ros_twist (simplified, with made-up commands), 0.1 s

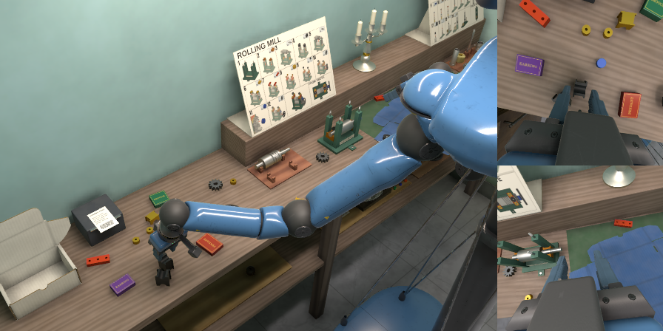R 507 -310 176, 68 0 -73, 1 -100 0, 50. L 479 700 86, 34 3 -94, 9 -100 0, 36. Base. Camera -368 1095 1224, 57 -47 -67, -63 -78 1

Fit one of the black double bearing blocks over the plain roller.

right_twist: {linear: {x: 0.000, y: 0.000, z: 0.000}, angular: {x: 0.00, y: 0.00, z: 0.00}}
right_gripper: {position: 0.050}
left_twist: {linear: {x: 0.008, y: -0.003, z: -0.075}, angular: {x: 0.00, y: 0.00, z: 0.00}}
left_gripper: {position: 0.036}
cmd_vel: {linear: {x: 0.000, y: 0.000}, angular: {z: 0.00}}
